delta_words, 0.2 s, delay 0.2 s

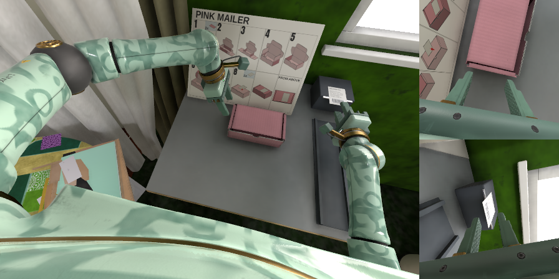R 442 485 391, 23 21 95, 2 -98 21, 30. L 58 469 402, 37 93 -5, -23 4 -97, 57. Base. Camera 1376, 0 87 50, 100 0 0

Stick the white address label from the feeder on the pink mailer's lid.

R right 15 down 7 away 31 L down 1 tipaway 0 close 45
